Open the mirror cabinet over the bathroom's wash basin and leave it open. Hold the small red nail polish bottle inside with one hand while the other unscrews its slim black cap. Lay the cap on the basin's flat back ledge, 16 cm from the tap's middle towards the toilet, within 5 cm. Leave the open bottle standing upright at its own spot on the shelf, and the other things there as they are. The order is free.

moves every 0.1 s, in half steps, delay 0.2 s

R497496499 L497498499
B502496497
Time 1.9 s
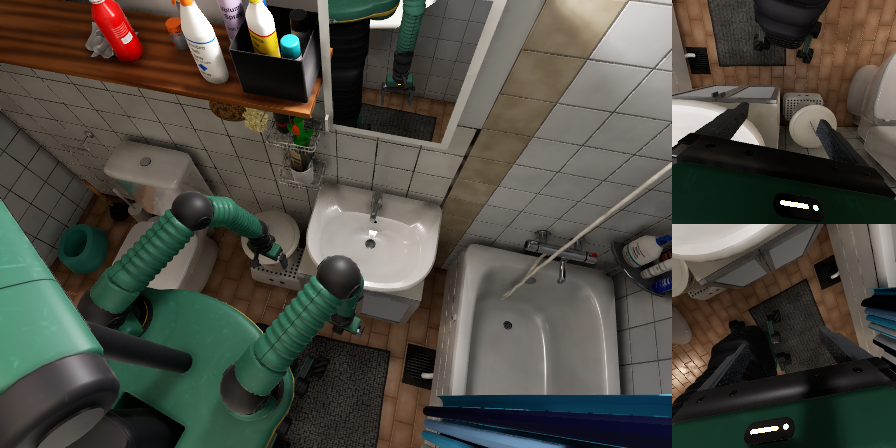C564 R499836312500600500590500456110e497689311 L433836374500600500410500544110e412695354

B507486490
B513473481
B517461472
L519498494 B521453465
B524448462
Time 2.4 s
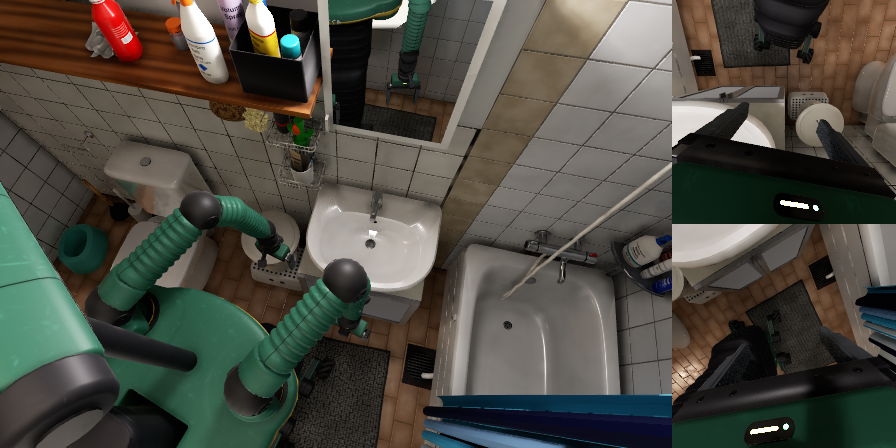C564 R507835308501600500588499452110e505689308 L444836373501600500412501548110e421695353

B524447461
B522450463
B520458468
B516469476
B509481485
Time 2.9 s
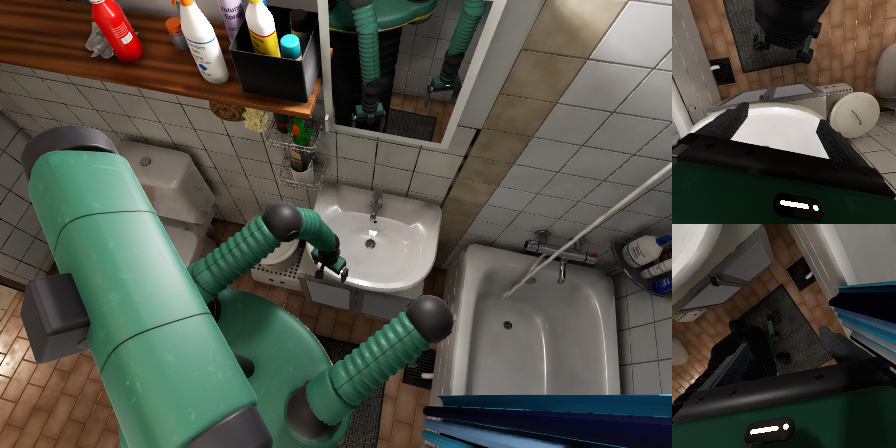C564 R546837288499600500580501440110e540689289 L492836361499600500420499560110e463695346

hold
hold
hold
hold
hold
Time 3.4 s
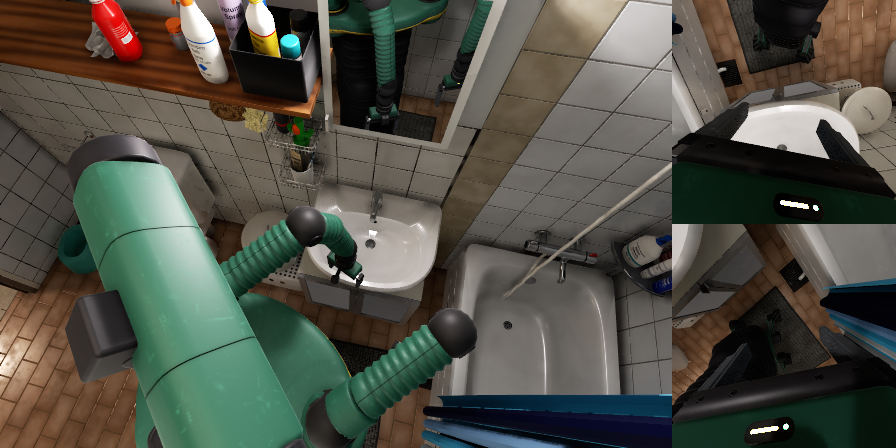C564 R552836283500600500578500437110e549689284 L501836359500600500422500562110e476694344

hold
hold
hold
hold
hold
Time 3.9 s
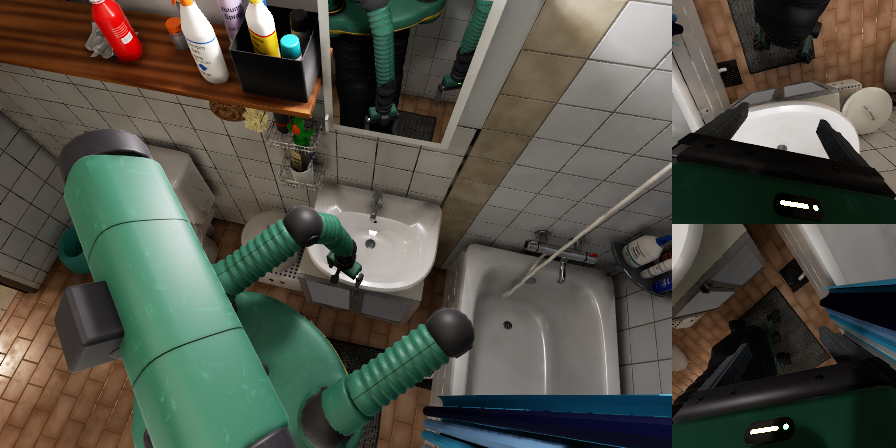C564 R553836283500600500578500437110e551689282 L502836358500600500422500562110e477695343

R484480535507492497460 L485476515502508495460
R474466569515484494460 L478454526503516492460
R468456591520480492460 L471438536504522490460
R462452598522478491460 L468432537505524487460
R461448600524476490464 L467428540507524486460
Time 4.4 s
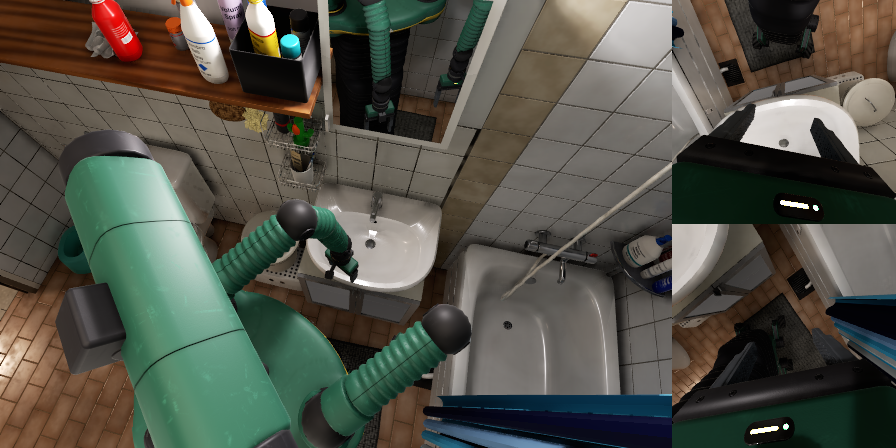C564 R550832292502600507583502444081e548686284 L500830362504600502427501568083e473690345

R464448601525476492500 L468428539506526489471
R465450603525476492500 L469428541506526489500
R464450601525476492500 L471428540505526487500
R464450601525476492500 L471428540505526487500
R463450600525476492500 L468428539505524487500
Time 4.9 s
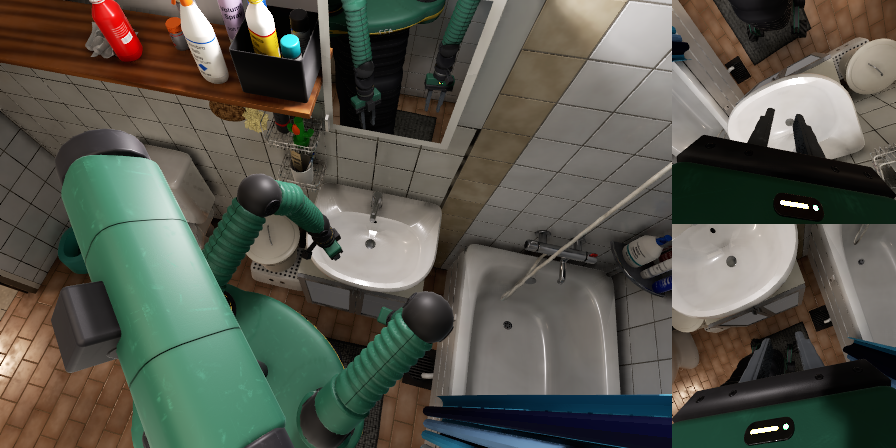C564 R541819319506596529593505463038e539677287 L492811373516599506445504584032e456674352

R464448601524476490500 L468428539505524487500
R461446600524476490500 L468428539505526487500
R460444598527478491500 L470428538505526487500
R459442595527482493500 L470428538505526487500
R457436591529488492500 L471428536505524487500
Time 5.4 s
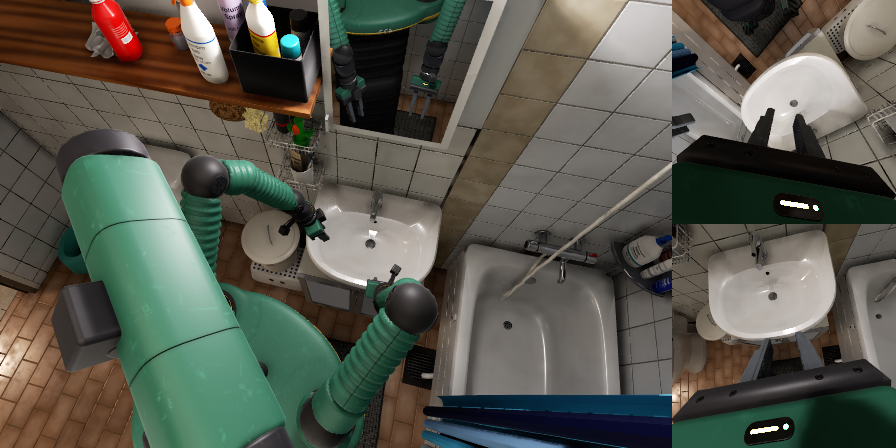C564 R532806346506587549599502485038e531672290 L484793384529596506467504594032e430663356

R455430585532494493500 L471426536505524485500
R452426578534498494500 L469426534506522482500
R451422574536502494500 L469426534504518479500
R450418573538506493500 L467426531503512477500
R450418573539506495500 L466426529504508472500
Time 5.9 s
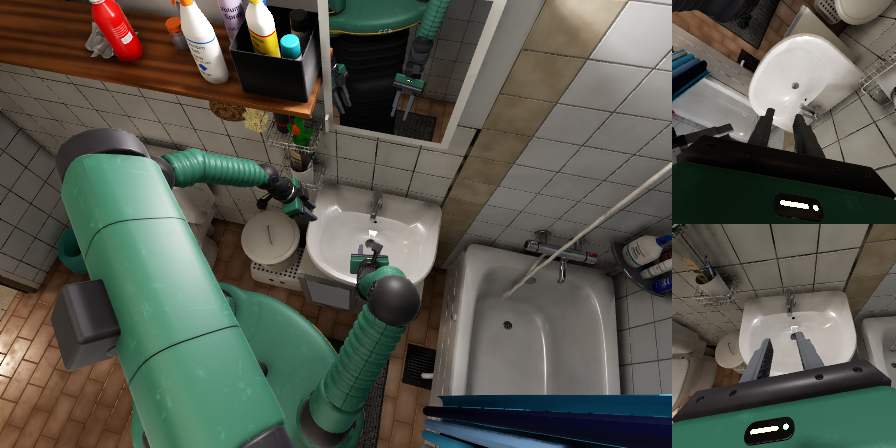C564 R521789369506570572600498493038e523668293 L476774394542591505488501599032e403660355

R452418572537506496500 L466426527505502470500
R453418569537506496500 L467428524502498469500
R452416567537506496500 L467430520502496469500
R452416567539508495500 L467432520502496469500
R452416567538508493500 L466432518502494469500
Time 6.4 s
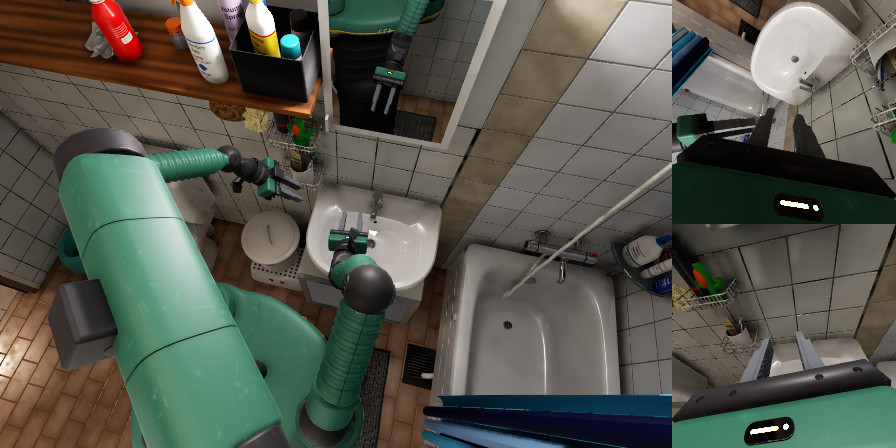C564 R508768389514542590599497486038e512667298 L466756401562578506492499600032e377665349

R452416567536506494500 L466432518502494467500
R451416565537506496500 L468434517502494467500
R450418564537506496500 L469436519502496469500
R453424558534506494500e474540532 L472442516502496473500
R459430552531504496500e496546532 L477448512501496476500
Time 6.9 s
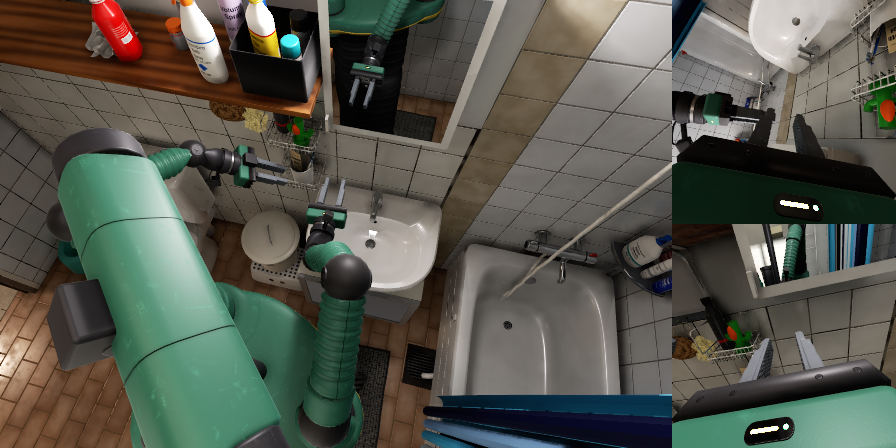C564 R494747408521510597598498479038e502672305 L457739407580559512486499599032e357677340

R469442541526504496500e507546527 L482456509501496480500
R480454530521502498500e507540523 L487466505500498485500
R488474513513500499500e503526514 L494480502
R498488501e502512506 L499490498500500496500
hold
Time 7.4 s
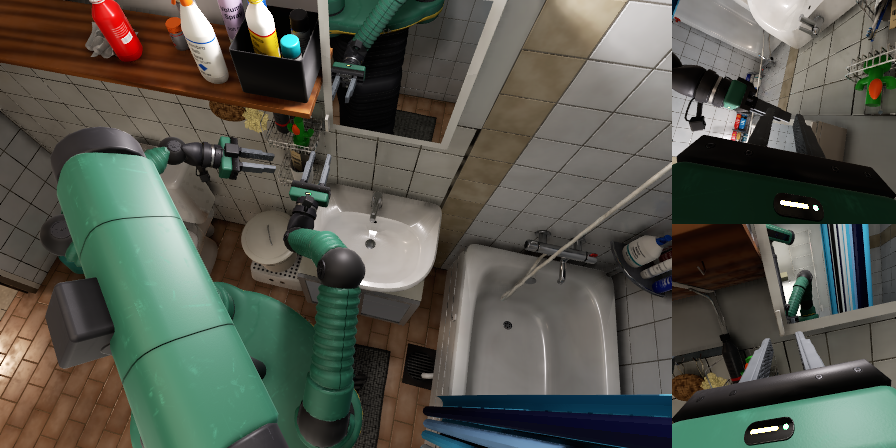C564 R485732421525487596597500475038e500682312 L451729411588545515483500599032e349686335

hold
hold
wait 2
R502496495 L501494493
R501494493
R501494493 L501494493
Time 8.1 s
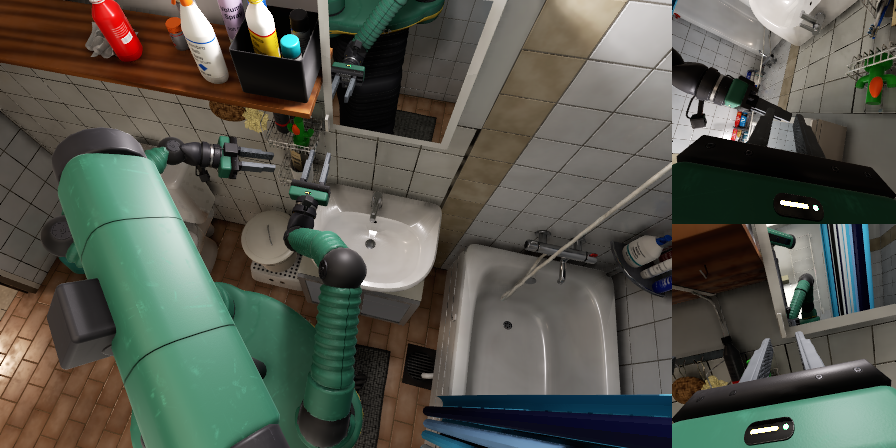C564 R485732421524486596597500475038e501683312 L451729411589544515483500599032e348687335

hold
hold
R501496502
R504492524
R508488551
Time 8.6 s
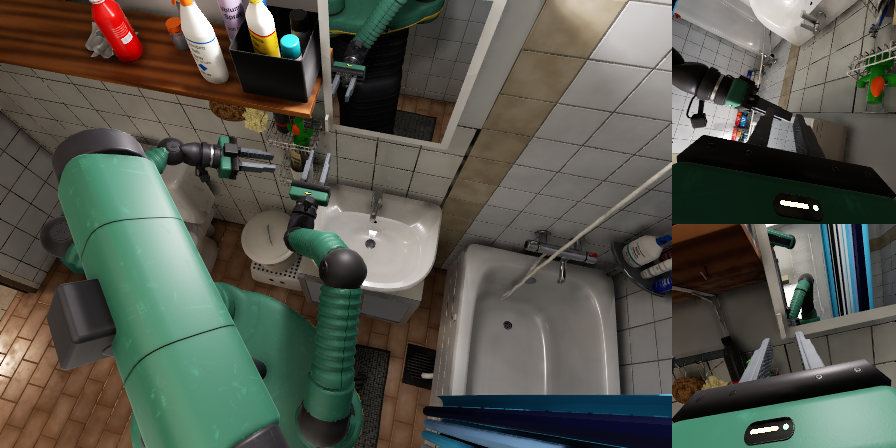C564 R486731420524486596597500475038e501683312 L451728410589544515483500599032e348687335

R513486573
R514484581e498544520
R513486568e499544520
R514488550e498536516
R509490537e501534513
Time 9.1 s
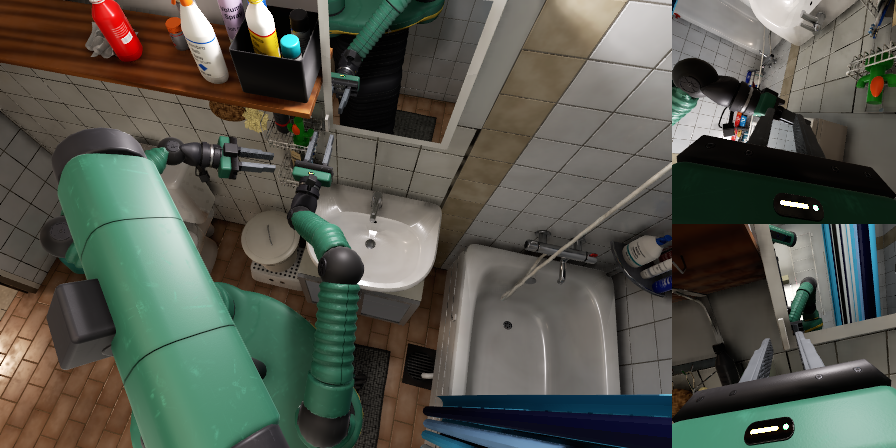C564 R488729435525486596597500475038e500690315 L451728410589544515483500599032e348687335

R507490527e500530511
R507494512
hold
R500496496
hold
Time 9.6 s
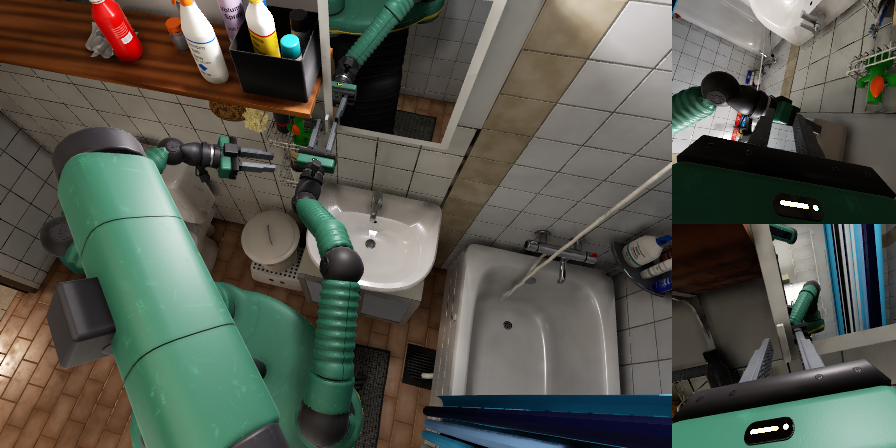C564 R490728446525486596597500475038e500696318 L451728410589544515483500599032e348687335

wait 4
R500494494
hold
R500496496
hold
hold
R500496496500500500462
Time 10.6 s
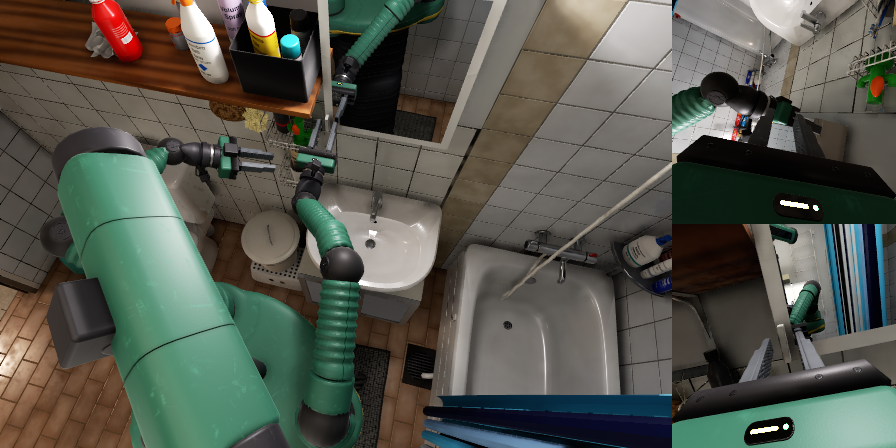C564 R490727446524486596597500475038e500696318 L451728410589544515483500599032e348687335

hold
hold
hold
hold
hold
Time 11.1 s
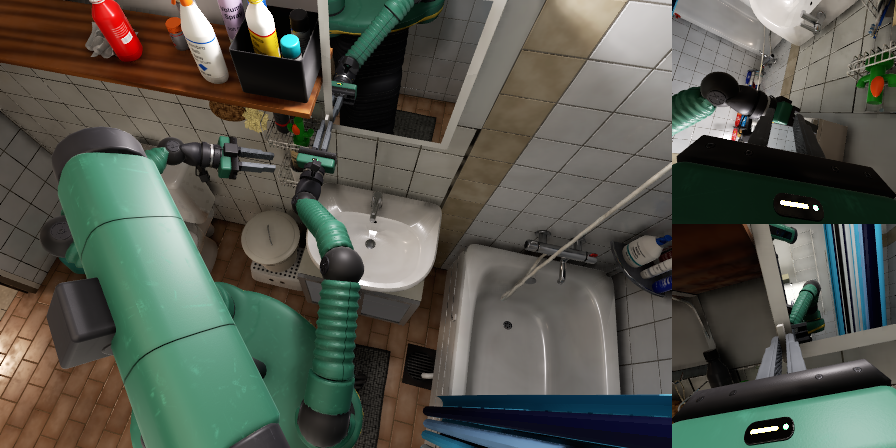C564 R490727446525486596597500475010e500696318 L451728410589544515483500599032e348687335

R497496488500498500500
R496496474500494500500
R492496454500488500500
R490496428500480500500
R492496408499474498500
R495494394499468498500
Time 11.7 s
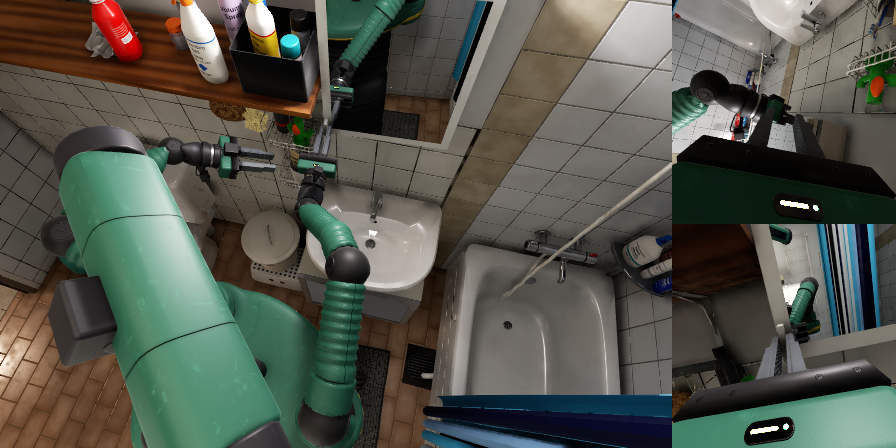C564 R489727439518486597598500482010e503692316 L451728411589544515484500599032e348687335

R501494387499468498500
R507494387499468498500
R513494395499470498500
R516494407500472500500
R513494432500480500500
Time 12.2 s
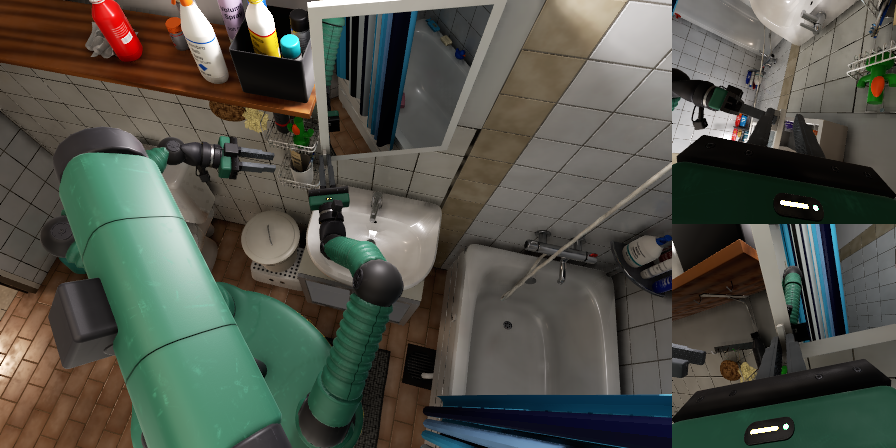C564 R489728412488486598599500512010e517676303 L451728410589544515484500599032e348687335

R505494465
hold
R497494499
hold
hold
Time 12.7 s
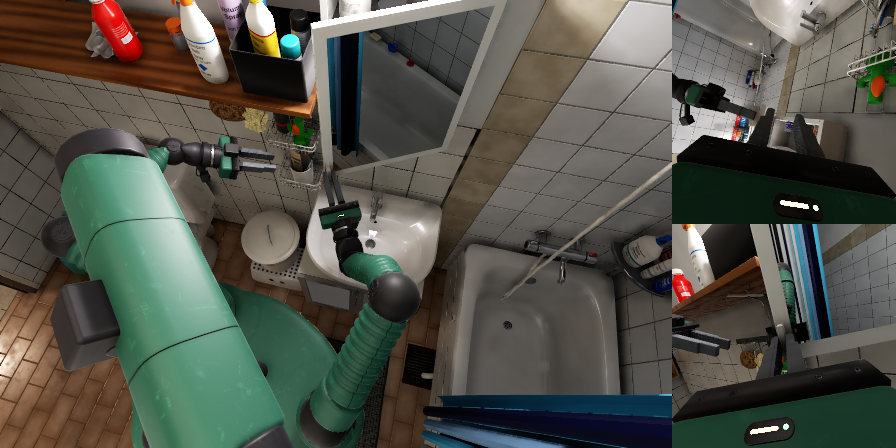C564 R491728400476486596597500524010e523671295 L452728410589544515483500599032e348687335

hold
R500494494500500500528
hold
hold
hold
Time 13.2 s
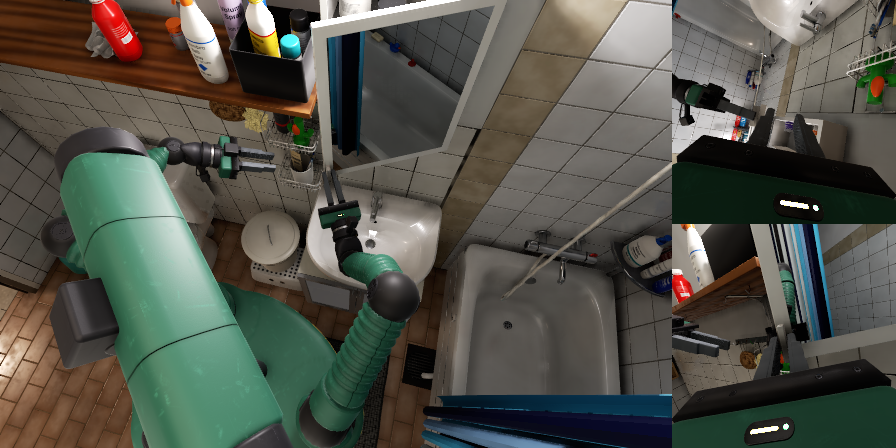C564 R491727401477486596597500523021e523671295 L451728410589544515483500599032e348687335

hold
hold
R504500494 L522498500
R504506488499500498500 L554496506500502500500
R506516482495500498500 L583496511500504500500
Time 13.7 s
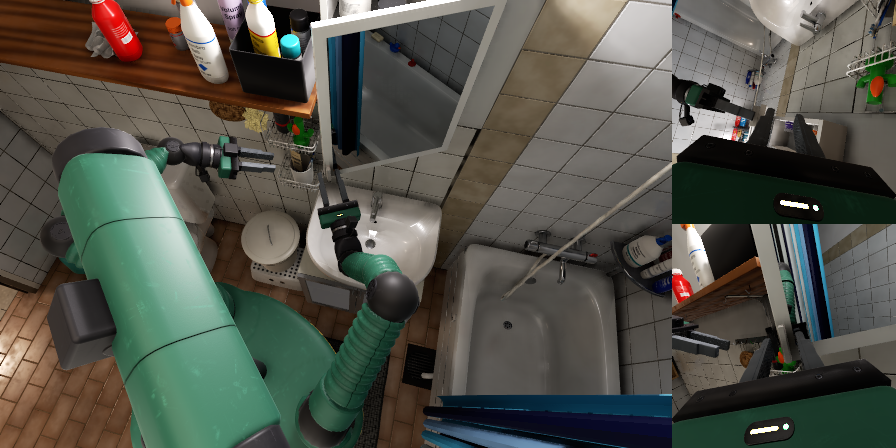C564 R491727401477486596597500523038e523671295 L452728411589544515483500599032e348687335

R510532477493500499500e513508499 L599496515500504500500
R513552473490504497500 L608498516500504500500
R515572472488506498500 L611496517502504499500
R514584475486508497500 L609492513502506499500
R516586481486510497500 L608490505500506500500
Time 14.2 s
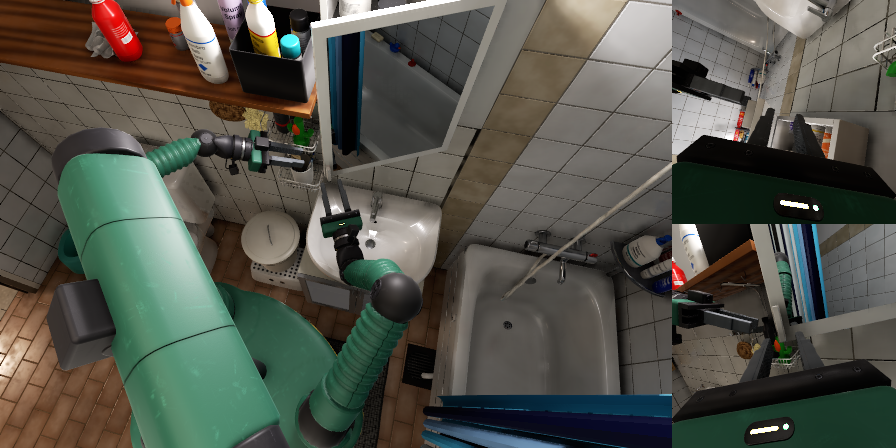C564 R492735396478492597598499522038e525672295 L472728414589544511487501599032e358685350

R523574486488512498500 L596486480500506500500
R531560487488512498500 L577476445502506499500
R537544485491512499500 L559468413502508499500
R543528483495514498500 L548462396502508499500
R543516484497512499500 L546460397500506500500
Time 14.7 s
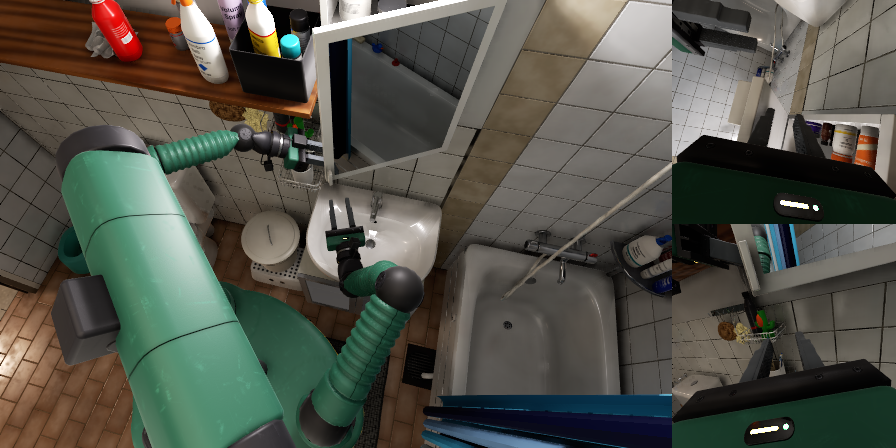C564 R499757393488504599599500512038e528682300 L499725410590543505494500600032e374682362

R544508486498512501500 L552460405500506500500
R544504491498512501500 L560458410500508500500
R540502492497510499500 L563456416500510500500
R538500493498508501500 L566454419500508500500
R537500491500508500500 L570454424502506499500
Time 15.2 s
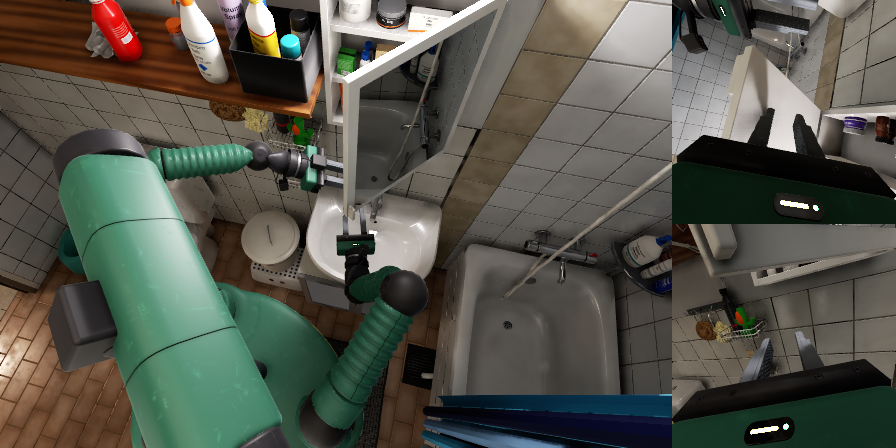C564 R510761390499506600600500501038e531684300 L513716385590544499501500600032e380671357

R537498489500510500500 L575454426502506499500
R537498489500510500500 L581454434499506498500
R535500490500508500500 L585456439499506498500
R537500491498508501500 L587458445
R540498492498510501500 L584460452500502500500
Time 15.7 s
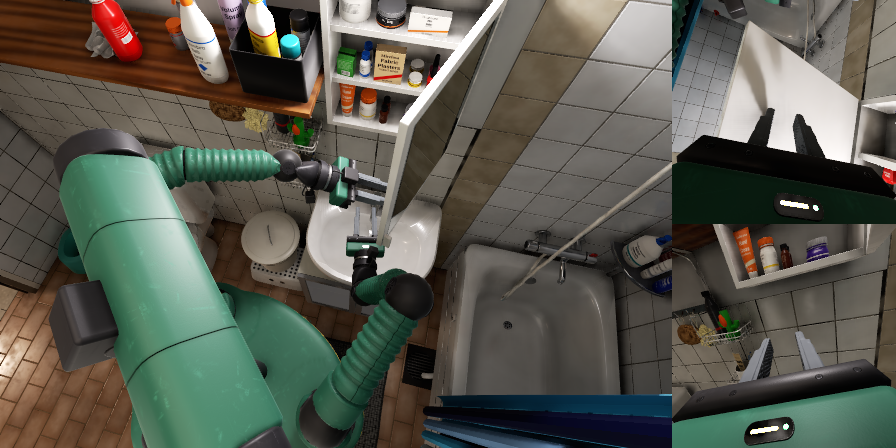C564 R520761388506507600600500494038e533683298 L533705367590544494506500600032e395660353

R541492490500510500500 L578464459
R539486490502510499500 L569470467
R536478494502510499500 L555476475
R531472496502508499500 L543480483
R521464498502506499500 L534484488
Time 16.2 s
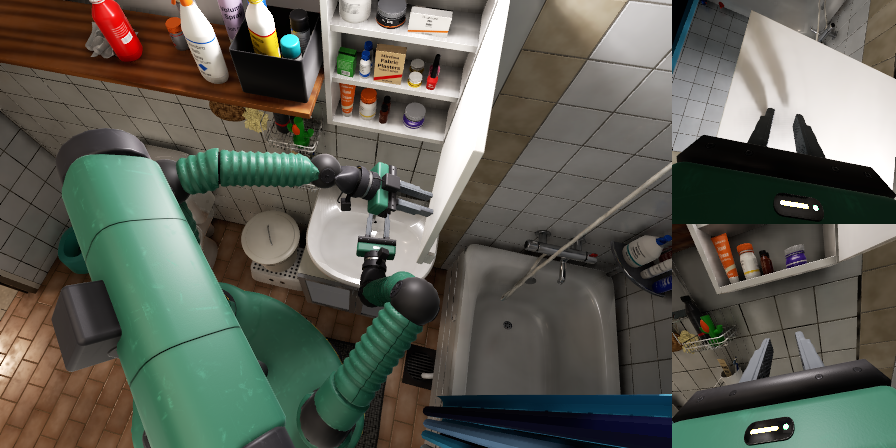C564 R530760387515507599599500485038e534682296 L554696356589544492508500600032e415654348

R513456501504506498500 L503484497502502504500
R510448503504504498500 L451482513503506514500
R505436507506504498500 L409478527504508520500
R501422508507502497500 L387476531504510524500
R501412508507502497500 L383476531502512527500
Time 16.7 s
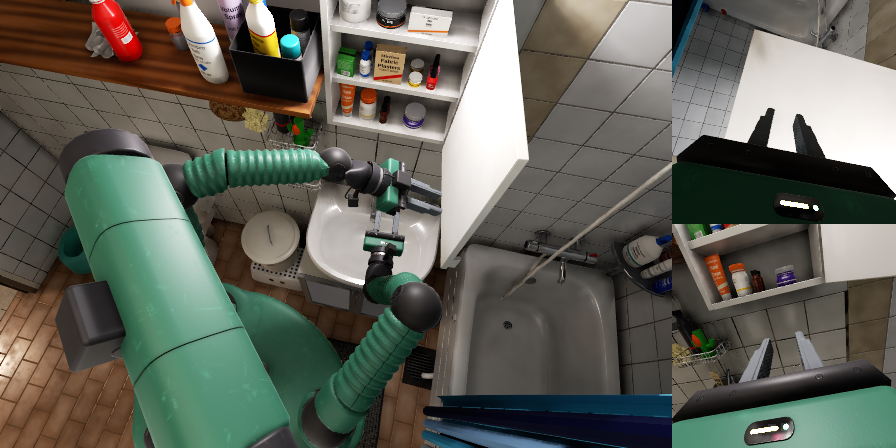C564 R536750387520505598598500480038e533675292 L554692356586550491511499599032e419652344

R504408509508504499500 L384478533503512529500
R506404510508504499500 L386486532505514528500e473494483
R509398511508504499500 L387496531505514528500e476496488
R510392509510504498500 L387506529507516527500
R510392509510504498500 L383516526507516527500
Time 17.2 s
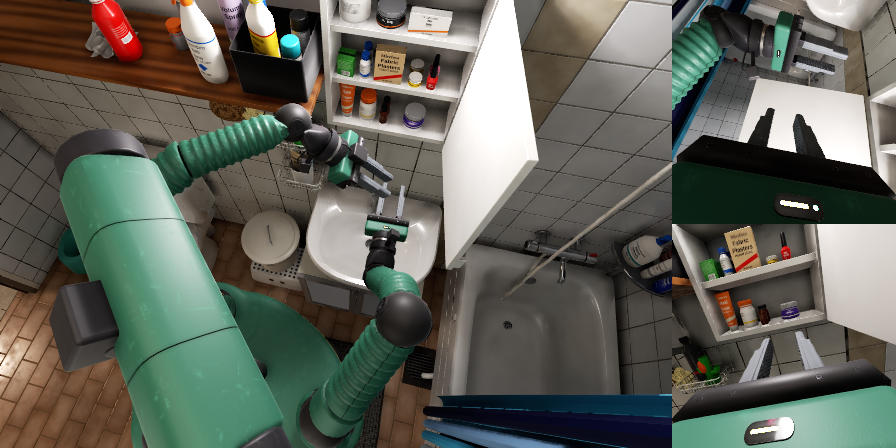C564 R538727390522498597597499477038e526663284 L524688365571568485521499598032e408649338

R508396510510504498500 L381524527507516527500
R506404508510502498500 L383526526509516527500
R504420505507502497500 L384528528509516527500
R506434504506502498500 L386528527509516527500
R505448502504502498500 L395526524506516526500
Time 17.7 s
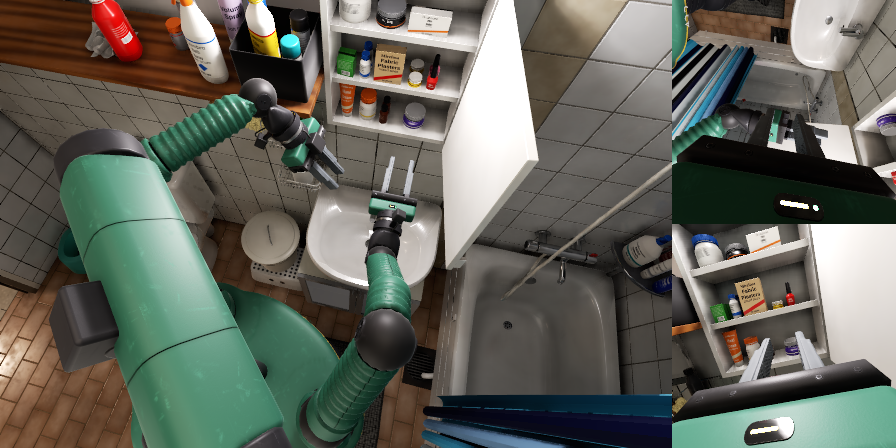C564 R540701393525489596597500475038e516653274 L495693373552584483534498594032e400649336

R504462500504502498500 L409522520505514524500
R502476499 L434516514505510517500
R501486497 L467506505
R501490497
R502494495 L500498494
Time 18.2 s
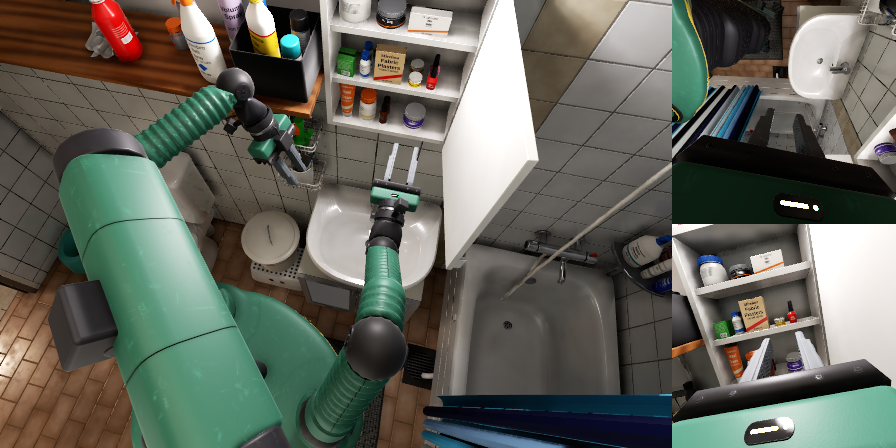C564 R541691394526487596596499473038e512650270 L473699380535592483544500590032e395650336

hold
hold
hold
R509490518
R519484540498502501500
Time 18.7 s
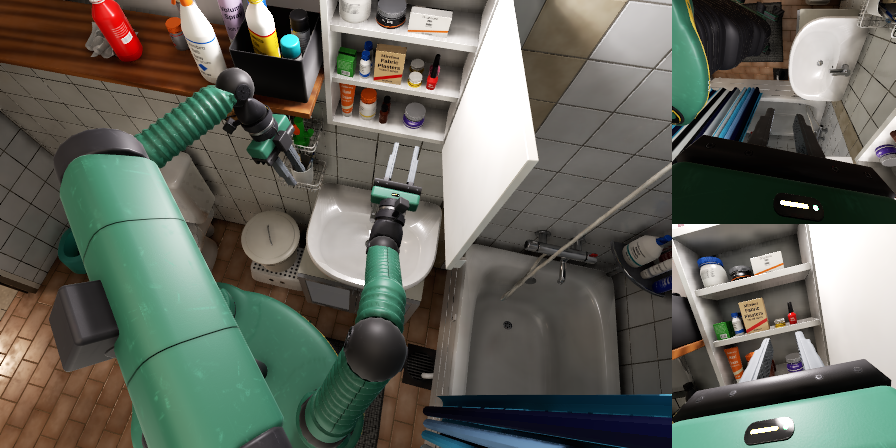C564 R541691394526487596596499473038e512649270 L473699379534592483545500589032e395650336

R529480560494504502500
R533476569494504502500
R535472574494504502500
R537472574494504502500
R532474567494502502500
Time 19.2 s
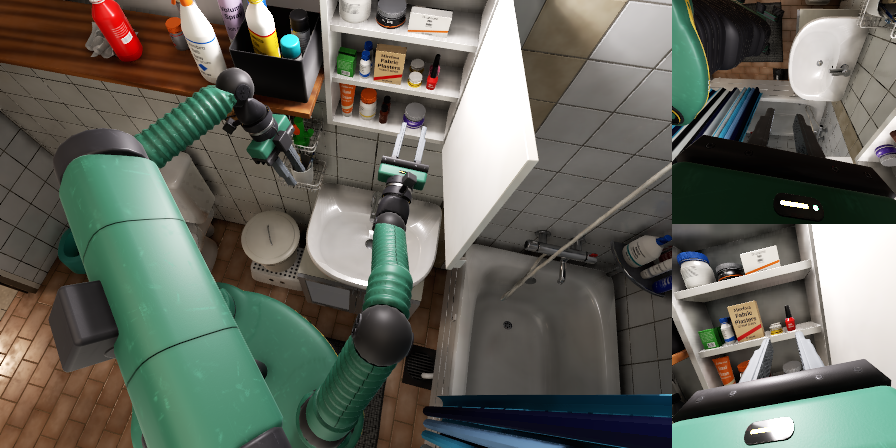C564 R547686409528490595596499471038e515653276 L473699379534593483545500590032e395650336

R527478556494502502500
R522480543496502502500
R516484533496502502500
R511488515
R505494502
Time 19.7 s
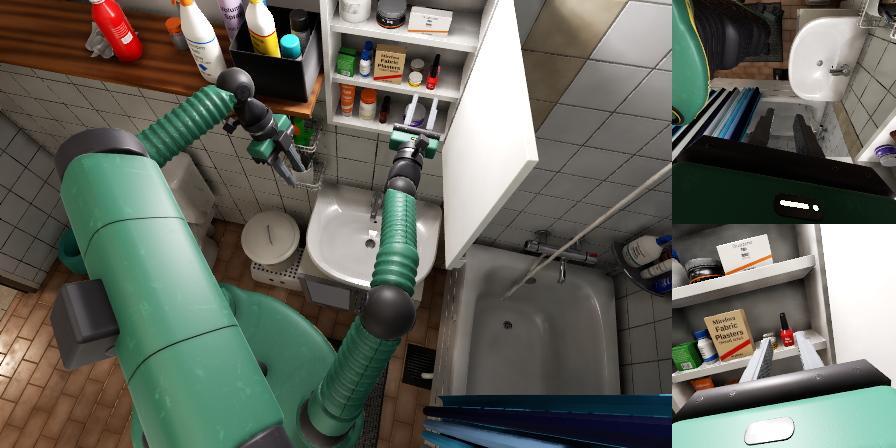C564 R554682424530494595595500469038e519660286 L473699380534593483545500589032e395650336

hold
hold
hold
R507498517
R515500541
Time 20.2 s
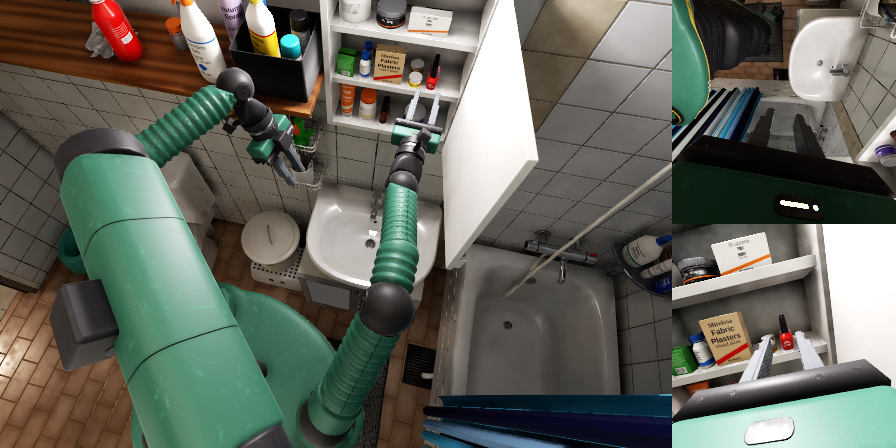C564 R555681427531495595595500469038e519662288 L472699379534593483545500589032e395650336

R520502554
R522502554
R516500543
R510496530
R509494522
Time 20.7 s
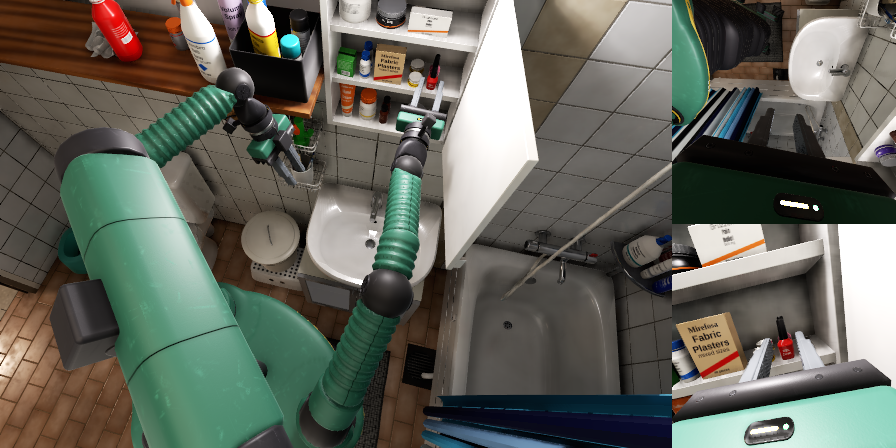C564 R559681437531495595595499469038e520671297 L473699380534593483545500590032e395650336

R508494518
R506496508
R503496501
hold
hold
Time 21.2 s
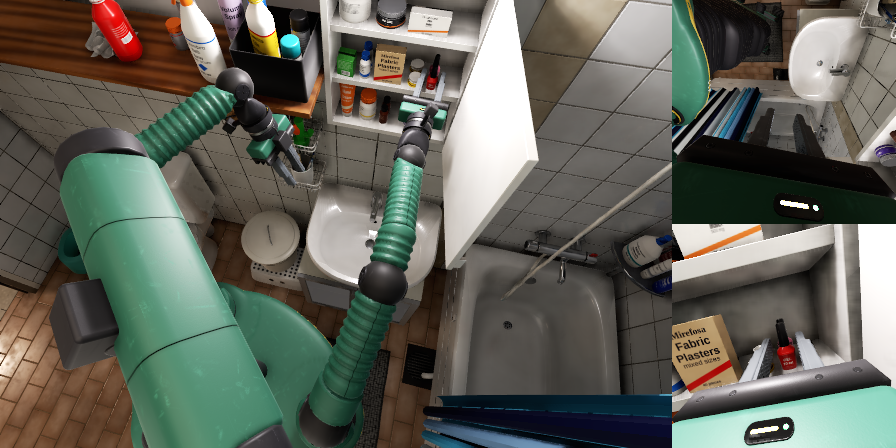C564 R561681445531495595595499469038e520680304 L472699379534593483545500589032e395650336

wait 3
R501496493
hold
hold
R500498494
hold
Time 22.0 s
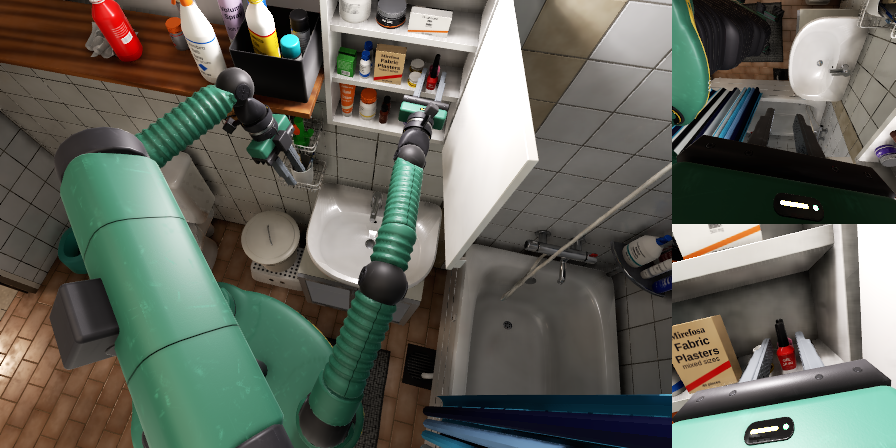C564 R562681445531495595595500469038e520680304 L473699379534593483545500589032e395650336

hold
R500496496500500500462 L499504498503508503500
R500496494 L499512503507518506500
R498488484 L500520506510526509500
R495480472 L501522508513530510500
R488478449 L500522506513532510500
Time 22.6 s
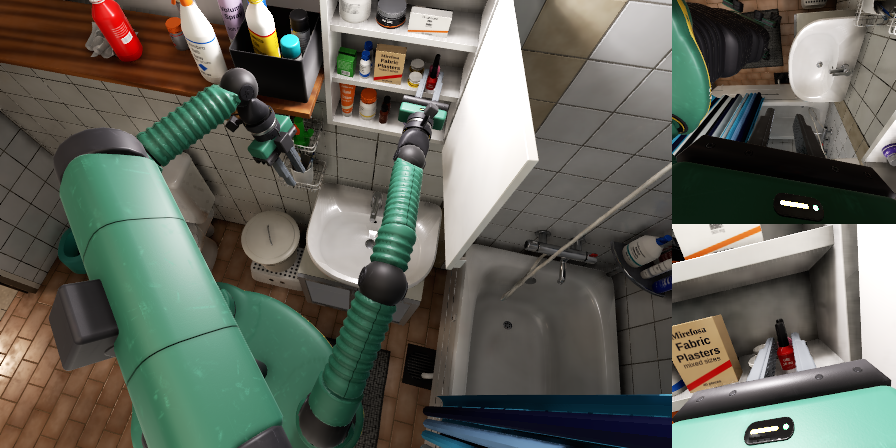C564 R561681445531495595595499469025e520680304 L472701380530594483552499585032e396650338

R478486427e505434439 L498522505513532510500
R470488406e500428426 L498524505515532509500
R463496400 L498524505515532509500
R455524417500494500500 L499522507513534510500
R449554443500486500500 L497522510513534510500
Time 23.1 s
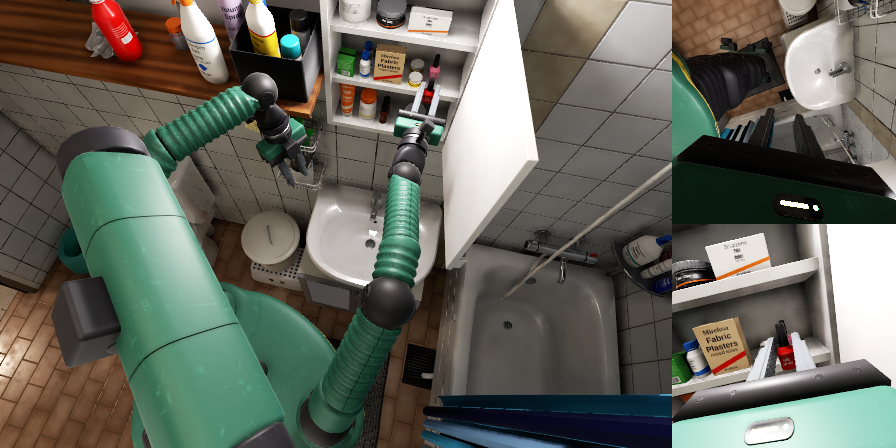C564 R556678428531495595595499469025e520665291 L472708384517598487575496566032e399653344

R444576465500482500500 L500526515513532510500
R442584474500480500500 L502526516513532510500
R439588478500480500500 L507524512512534508500
R437586474501480502500 L511522511511534506500
R437586472501480502500 L515520509510534504500
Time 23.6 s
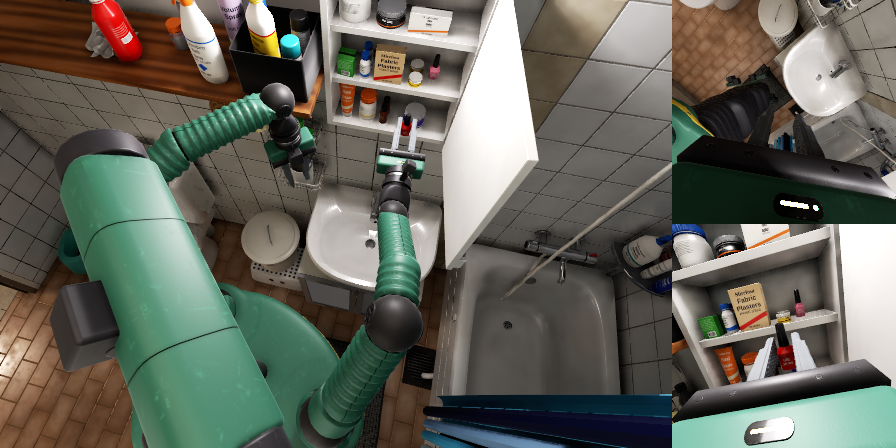C564 R542695416519495598598499481025e521659281 L472715387505600494592498540032e403655348

R438586471500480500500 L521520509509534505500
R438586471502480499500 L531520507505536502500
R439586473502480499500 L538520508503536501500
R439586473500480500500 L541518509502536499500
R441586472500480500500 L541518509502536499500
